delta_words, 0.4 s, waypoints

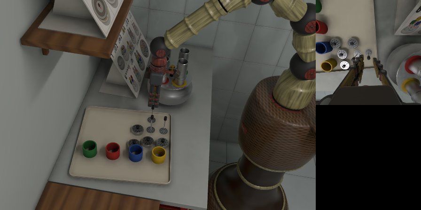R 79 1033 1105, 0 100 0, 10 0 99, 31. Camera 1168, 6 69 72, 100 -9 0

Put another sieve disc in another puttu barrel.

R away 2
